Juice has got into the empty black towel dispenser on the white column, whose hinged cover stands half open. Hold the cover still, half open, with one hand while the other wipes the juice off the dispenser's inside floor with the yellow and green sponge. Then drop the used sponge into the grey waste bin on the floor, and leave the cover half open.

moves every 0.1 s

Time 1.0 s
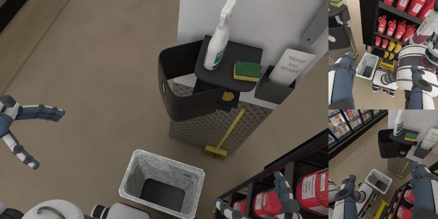C564 R553646269477563574596500529126t500425645i523574647m500574647r477574647e489627235 L426655307576561478487481403126t500576645i523426647m500426647r477426647e323669297

Lt500499500i500501500m500501500r500501500
R501500506500501500500 L505502503t500491500i500509500m500509500r500509500
R503501514501502499500 L512504507501499501500t500488500i500512500m500512500r500512500
R505502526502503499500 L521507513501497501500t500489500i500511500m500511500r500511500
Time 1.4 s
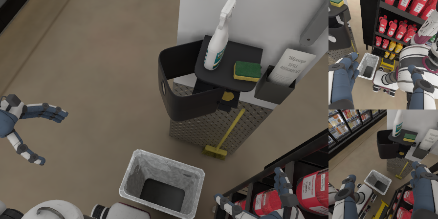C564 R553646272479563575596499528126t500425645i523574647m500574647r477574647e488627236 L428656308576562479488481403118t500569645i523434647m500434647r477434647e324668298

R507503536502505499500 L529510518501496501500t500491500i500511500m500511500r500511500
R509504544503506499500e497503509 L537513522502496501500t500493500i500511500m500511500r500511500
R511505551503507498500e497501503 L542515525503495502500t500494500i500511500m500511500r500511500
R512506553504507498500e499501504 L545516527503494502500t500494500i500511500m500511500r500511500
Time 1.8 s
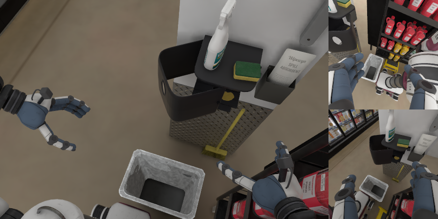C564 R558648292487560579598496519126t500425645i523574647m500574647r477574647e488628240 L444662318575564486495484401094t500559646i523448647m500448647r477448647e333663302

R512508554504507498500e501503509 L546515527503494502500t500493500i500511500m500511500r500511500
R512511554503507498500e503504512 L546516528502494501500t500492499i500511500m500511500r500511500
R512512555503507497500 L546516528502494501500t500491499i500511500m500511500r500511500
R512513554503506497500 L546516528503494501500t500490500i500511500m500511500r500511500
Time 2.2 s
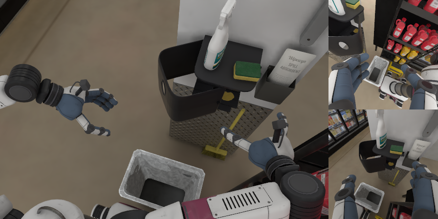C564 R563652315496557582599492510126t500425645i523574647m500574647r477574647e489630245 L464669329574567493503487401073t500551645i523460647m500460647r477460647e347656308

R512515553503506498500 L546516528503494501500t500490500i500505500m500505500r500505500e540490513
R513517552503506498500 L547516528503494501500t500490500i500505500m500505500r500505500e542493513
R513519553503506498500 L547516528503494501500t500490500e544494512
R513520552503505498500 L546516528503494501500t500494500i500501500m500501500r500501500e546496510
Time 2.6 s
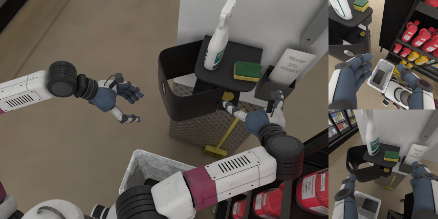C564 R569659337504555584599490502126t500425645i523574647m500574647r477574647e493635257 L483676341573569501511491401057t500541645i523466647m500466647r477466647e365653314

R514521551503505498500 L546516528503493501500t500492499i500506499m500506499r500506499e547498508
R514523550503504498500 L546515528503493501500t500497500i500501500m500501500r500501500
R514525550503504497500 L547515528503494501500t500492499i500504499m500504499r500504499
R514526549503504497500 L546516528503494501500t500498500i500499500m500499500r500499500
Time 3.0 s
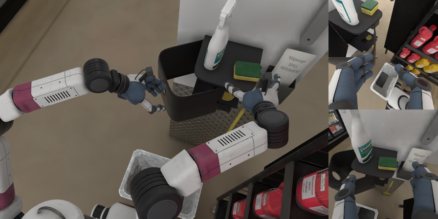C564 R575669358510551585599487496126t500425645i523574647m500574647r477574647e499642268 L503682352571570510519495402049t500535645i523469646m500469646r477469646e386653316

R514527548502504498500 L546516528504494501500
R513525544502503499500 L543514526503494501500i500498500m500498500r500498500
R512522539502503499500 L538513523503495501500
R510518531502502499500 L530510518502496500500
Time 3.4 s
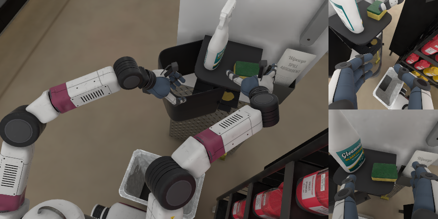C564 R580679376514550586599486492126t500425645i523574647m500574647r477574647e507652277 L520688362568571517526499403050t500534645i523467646m500467646r477467646e408658316

R507513523502502499500e510518514 L522506513502497500500
R504508513 L513503508
R501503506
R500500501 L500500501501499499500
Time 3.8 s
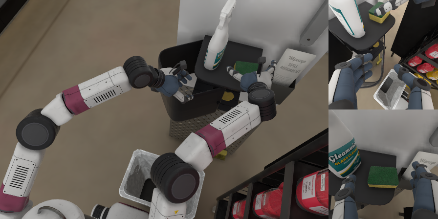C564 R582682381516548586598485490126t500425645i523574647m500574647r477574647e510657281 L525690365568571519528500404050t500534645i523467646m500467646r477467646e417662315

hold
hold
R501509507t500505500i500495500m500495500r500495500 L506509501t500495500i500505500m500505500r500505500
R503517514t500512500i500488500m500488500r500488500 L512519503
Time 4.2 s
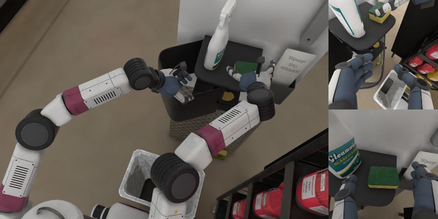C564 R582684382516548586598485490126t500427645i523571647m500571647r477571647e511658282 L526692365568570520528500404047t500533645i523469646m500469646r477469646e417663316

R504522517 L517528504e514518506
R504521516t500510499i500489499m500489499r500489499 L519530505500499500500t500495500i500505500m500505500r500505500
R501515513t500507499i500489499m500489499r500489499 L517529504t500495500i500505500m500505500r500505500
R500509508t500506500i500489500m500489500r500489500 L515525503t500495500
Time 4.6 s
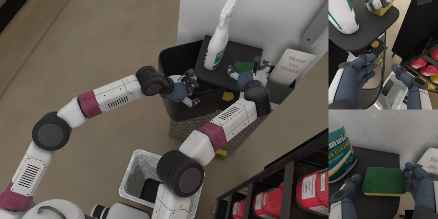C564 R583691388516548586598485490099t500439645i523556646m500556646r477556646e514663285 L533704367568571521529500404036t500528645i523474646m500474646r477474646e423670317

R501504503t500506500i500488500m500488500r500488500 L511519503500500500500t500495500i500504500m500504500r500504500
Rt500507500i500494500m500494500r500494500 L508513503t500495500i500504500m500504500r500504500
Rt500508500i500495500m500495500r500495500 L504507502t500495500i500504500m500504500r500504500
R499500500t500509499i500496500m500496500r500495500 Lt500495500i500504500m500504500r500504500
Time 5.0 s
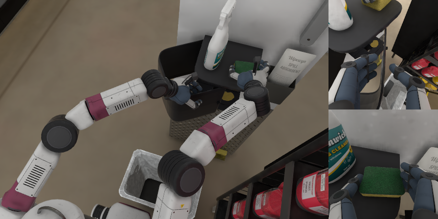C564 R583692389516548586598485490085t500445645i523548646m500548646r477549646e515664285 L536709368568571520529500404026t500523645i523479646m500479646r477479646e427674317

Rt500510499 Lt500495500i500504500m500504500r500504500
R500500500t500503500i500497500m500497500r500496500 Lt500495500i500504500m500504500r500504500
R500497499t500507501i500494500m500494500r500493500 L500500500t500495500i500504500m500504500r500504500
R500493497t500510501i500492500m500492500r500490500 Lt500495500i500504500m500504500r500504500
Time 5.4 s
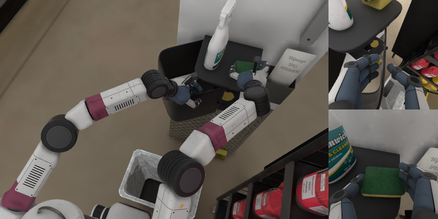C564 R583691389516548586598485490077t500449645i523543646m500543646r477547646e515664285 L536709368568571521529500404017t500517645i523483646m500483646r477483646e427674317

R499488495t500511500m500492500r500490500 Lt500495500i500504500m500504500r500504500
R499485494t500511500i500494500m500493500r500490500 Lt500495500i500504500m500504500r500504500
R499486494i500496500r500491500 Lt500501500i500504500m500504500r500504500
R500489496t500505500 Lt500501500i500504500m500504500r500504500
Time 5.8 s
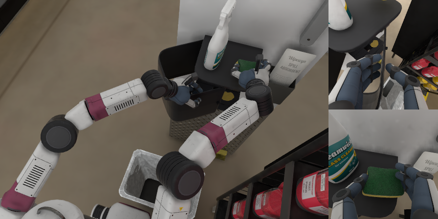C564 R583686386516548586598485490063t500456645i523537647m500536647r477544647e514661284 L536709367568571521529500404010t500514645i523487646m500487646r477487646e427674317

R500494498i500497500m500498500r500491500 Li500504500m500504500r500504500
Rt500502500i500498500 Li500505500m500505500r500505500
Ri500499500r500493500 Li500505500m500505500r500505500
Rt500501500 Li500505500m500505500r500505500
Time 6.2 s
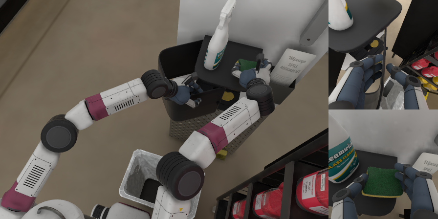C564 R583685386516548586598485490062t500455645i523534647m500535647r477541647e514660283 L536709368568571521529500404006t500516645i523492647m500492647r477492647e427674317

Lt500498499i500500499m500500499r500500499
R499499495499500500500t500501499 Lt500494498i500501499m500501499r500501499
R498499486i500501500e490492496 L500500499t500490497i500503499m500503499r500503499
R496497473498499500500t500501500e483485492 L500500498t500488496i500505499m500505499r500505499
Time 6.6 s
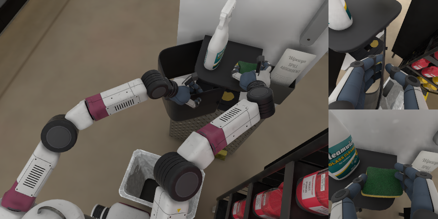C564 R582685382516549586598485490064t500453645i523535647m500535647r477541647e512659282 L536709367568571521529500404002t500513644i523494646m500494646r477493646e427674317

R494497462497499500500r500495499 L500500498
R494497455496499501500t500502500 Li500505498m500505498r500505498
R494497452496499501500
R495502455496499501500m500501500r500495500e486476476 Li500506497m500506497r500506497
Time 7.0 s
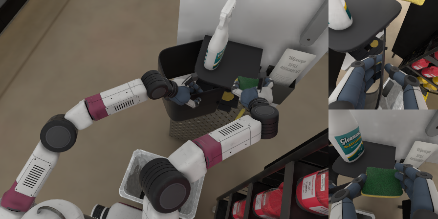C564 R580683364515553584599485492065t500452645i523535647m500535647r477541647e504649275 L536709367568571521529500404001t500512644i523494646m500494646r477494646e427674317

R495510462495499501500e491482480
R497522473494500501500
R501535485494500501500e504497497
R503544495494499501500e513500500
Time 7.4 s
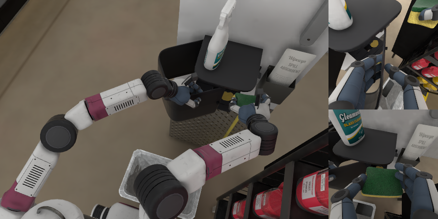C564 R579694354514559580599486494065t500452645i523535647m500535647r477542647e502644270 L536709367568570521529500404001t500512644i523494646m500494646r477494646e427674317

R504549499494499501500e514506506
R503550501495499501500e512512512
R503550503497499500500e513515514
R503550505499499500500e516516514
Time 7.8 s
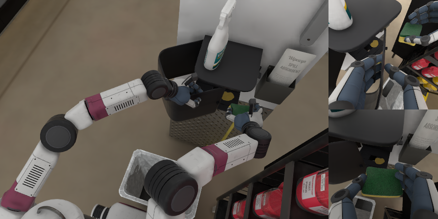C564 R580713355512563577599486496065t500452645i523535647m500535647r477542647e508648274 L536709367568570521529500404001t500512644i523494646m500494646r477494646e427674317

R505551505501498500500e519518514
R505550507502498500500e521521514
R506548510504498500500e522524515
R506541514505497499500
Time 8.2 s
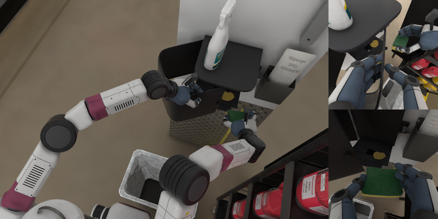C564 R582736359509560579599486499065t500452645i523535647m500535647r477542647e516657280 L536709367568570521529500404001t500512644i523494646m500494646r477494646e427674317

R506532518505497499500
R507522523506498499500
R507515528507497500500
R506511531507496500500
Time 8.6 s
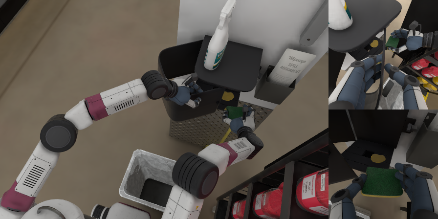C564 R585745369506553584599485502065t500452645i523535647m500535647r477542647e525668284 L536709367568570521529500404001t500512644i523494646m500494646r477494646e427674317

R505508533506496500500e515529510
R502505533504494500500e512529509
R497503532503492499500
R495502531502491499500
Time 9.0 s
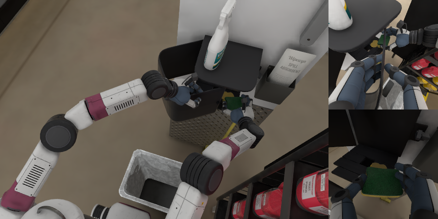C564 R586747381499549587598485510065t500452645i523535647m500535647r477542647e531680288 L536709367568570521529500404001t500512644i523494646m500494646r477494646e427674317

R494502530501491500500
R492503527501492500500
R490505522
R490508518500498500500
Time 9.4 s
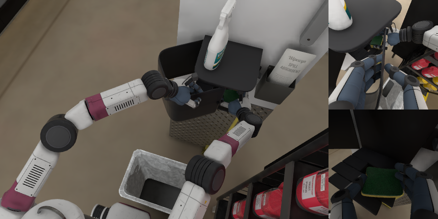C564 R583749393490549587597484520065t500452645i523535647m500535647r477542647e536692290 L536709367568571521529500404001t500512644i523494646m500494646r477494646e427674317

R492510513
R496510511
R497507512
R495506510
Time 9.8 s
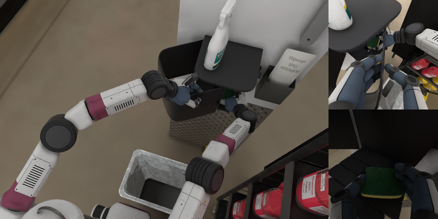C564 R580752399489549587597484521067t500452645i523535647m500536647r477542647e537699291 L536709367568571521529500404001t500512644i523494646m500494646r477494646e427674317

R493503502m500499500
R495502493
R498502486
R504501482e496484499
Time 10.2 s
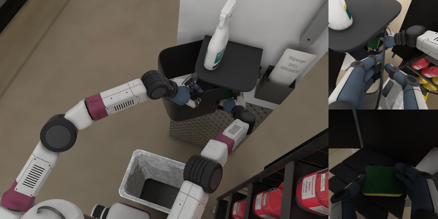C564 R579753396490548587597484520067t500452645i523535647m500537647r477542647e535696291 L536709367568570521529500404001t500512644i523494646m500494646r477494646e427674317

R510501481
R511502487
R508502498
R503501509
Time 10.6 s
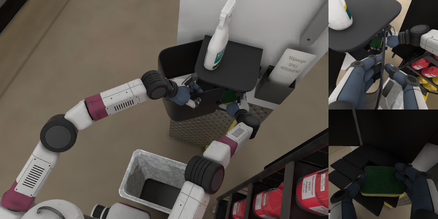C564 R582753393489549587597484521067t500452645i523535647m500536647r477541647e536694290 L536709367568570521529500404001t500512644i523494646m500494646r477494646e427674317

R501501516
R497501518
R493502517
R491501508
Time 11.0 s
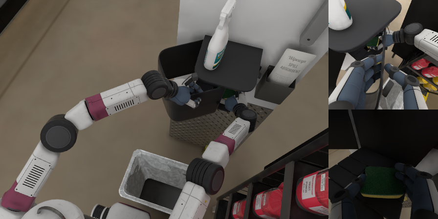C564 R580753400489549587597484521067t500452645i523535647m500536647r477542647e537702291 L536709367568571521529500404001t500512644i523494646m500494646r477494646e427674317

R492501495
R496501485
R502501482 Lt500492497
R508501481
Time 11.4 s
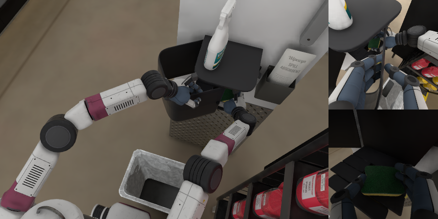C564 R579753395490548587597484520067t500452645i523535647m500536647r477542647e535695291 L536709367568570521529500404001t500512644i523494646m500494646r477494646e427674317

R512501481500501501500
R512497479500503501500e499484497
R512492476500505500500
R510488473499506500500
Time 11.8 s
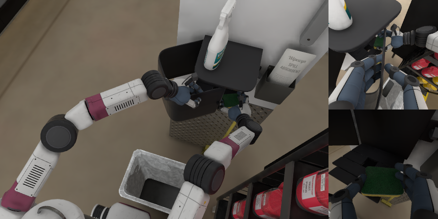C564 R584751386494548587598485515067t500452645i523535647m500536647r477542647e534688289 L536709367568571521529500404001t500512645i523494646m500494646r477494646e427674317

R507487471498507500500
R502489468496506500500
R496491464493505500500e481467493
R493494465492504500500e479471494
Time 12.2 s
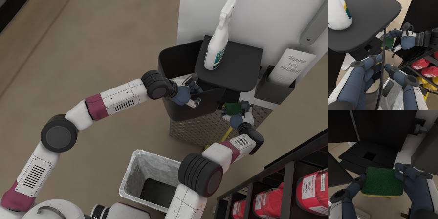C564 R584747372501554584599485508066t500452645i523535647m500536647r477542647e529674286 L536709367568571521529500404001t500512645i523494646m500494646r477494646e427674317

R493496471493503500500e483478495
R496498481495502500500
hold
R500500498
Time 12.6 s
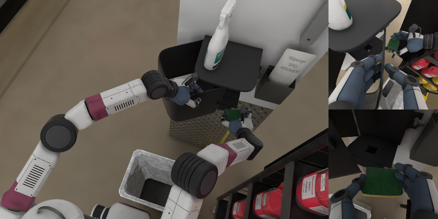C564 R583746365503558581599486506066t500452645i523535647m500535647r477542647e524667285 L536709367568571521529500404001t500512645i523494646m500494646r477494646e427674317

hold
R500500499499500500500
hold
R500499500
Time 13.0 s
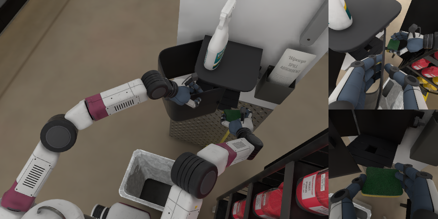C564 R583746365503559581599486506066t500452645i523535647m500535647r477542647e524667285 L536709367568571521529500404001t500512645i523494646m500494646r477494646e427674317

R499500499 Lt500494498i500505498m500505498r500505498
R496505497498499500500 Lt500498499i500502499m500502499r500502499
R491511494495498500500 Lt500501500i500499500m500499500r500499500
R485518490492496499500 Lt500502500i500498500m500498500r500498500
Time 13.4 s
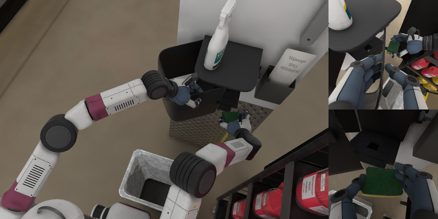C564 R580750364502563578599486509066t500452645i523535647m500535647r477542647e523667285 L536709367568571521529500404003t500513645i523492646m500492646r477492646e427674317

R479524486489495499500 Lt500503500i500497500m500497500r500497500
R475530483486495499500e481506508 Lt500505500i500496500m500496500r500496500
R472535481484495499500e478509510 Lt500512500i500485500m500485500r500485500
R470538481484494499500e478511511 L500499500t500515500i500482500m500482500r500482500
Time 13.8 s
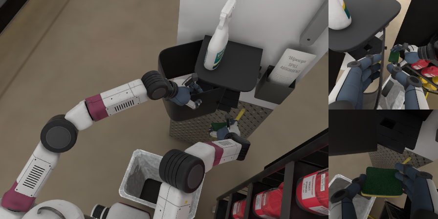C564 R569763356497577564597487519066t500452645i523535647m500535647r477542647e516669288 L536709367568571520529500404017t500520645i523485646m500485646r477485646e427674317

R469539480485494499500e479512511 L499498500t500512500
R469540480486494499500e486509507 L495493498
R469542480487495499500e494507504 L489486497
R469543481490496499500e502505502 L484479495
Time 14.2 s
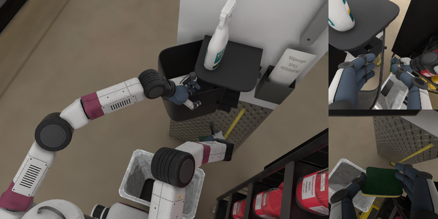C564 R556780348494588548595491529066t500452645i523535647m500535647r477542647e510673291 L533705366568570521529500404039t500529645i523473646m500473646r477473646e424671317

R469544482492497500500e500509504 L481477494t500501500
R469546482494498500500e506512504 L479478493
R469548482496498500500e507517506 L476480493
R469548483498499500500 L469483491
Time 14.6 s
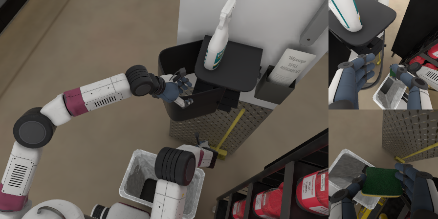C564 R543800340493591541594493532066t500452645i523535647m500535647r477542647e512678293 L524696363568570521529500404039t500529645i523472646m500472646r477472646e414663317

R469549482498499499500 L464486488
R469549482498499499500e495530510 L461489488
R469549483498499500500e497532509 L463490488
R470549483498499500500e492536509 L471493491e468491498
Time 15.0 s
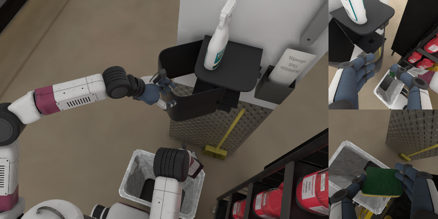C564 R532818334493592539594493533066t500452645i523535647m500535647r477542647e511690297 L510692359568570521529500404039t500529645i523472646m500472646r477472646e397654316

R470549483e489538508 L480495493e478495499
R469550483498499499500e488540506 L489498497
R469549483e488541504 L496499499
R470549483498499500500e486542501
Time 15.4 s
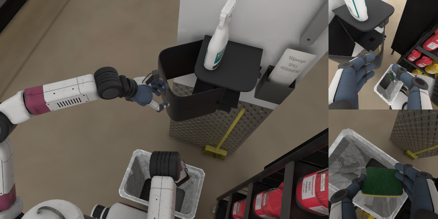C564 R517842326493593536593493535066t500452645i523535647m500535647r477542647e506707300 L504691357568570521529500404039t500529645i523472646m500472646r477472646e391653315

R471547483e492540499
R474541485499499500500e496536497
R479535487e498531496
R484525491499500500500e497523497
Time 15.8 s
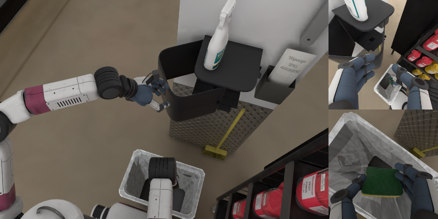C564 R507858320493594534593494536066t500452645i523535647m500535647r477542647e503723299 L504691357568571521529500404039t500529645i523472646m500472646r477472646e391652315

R489518493e498516497
R494509496e500508499 L500499500
R498503499e501503499
hold
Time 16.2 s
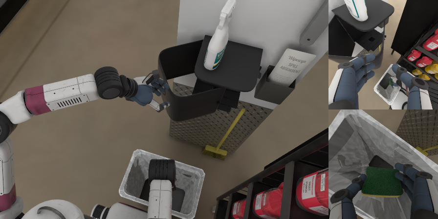C564 R504861319493594534593494536066t500452645i523535647m500535647r477542647e503728298 L504690357568571521529500404039t500529645i523472646m500472646r477472646e391653315

hold
hold
hold
Rt500503500
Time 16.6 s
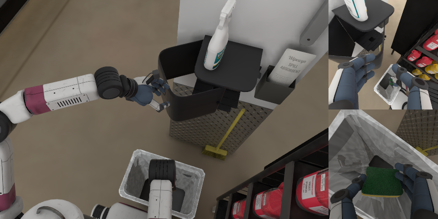C564 R504862319493594534593494536066t500452645i523535647m500535647r477542647e503727298 L504690357568571521529500404039t500529645i523472646m500472646r477472646e391652315

Rt500497502i500509502m500508502r500503501
Rt500488502i500523502m500523502r500516501
Rt500478501i500528501m500528501r500525500
Ri500527498m500528498r500521498
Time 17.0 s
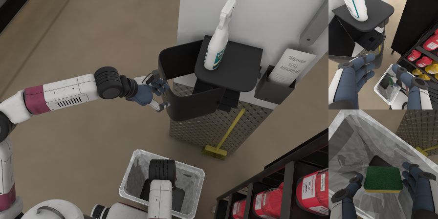C564 R505862319493594534593494536102t500438647i523557649m500558649r477560648e503727298 L504690357568571521529500404039t500529645i523472646m500472646r477472646e391652315

Rr500517498
Rt500491498i500509498r500508498
Ri500504499
Rt500497499
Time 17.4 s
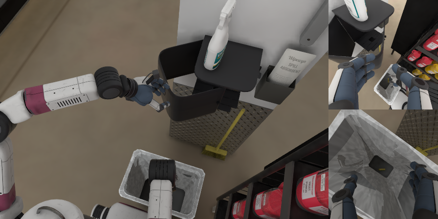C564 R505861319493594534593494536125t500428645i523570647m500570647r477571646e503727298 L504690357568571521529500404039t500529645i523472646m500472646r477472646e391652315

Rt500500499
R500499500
R500493501r500500501
R499486502
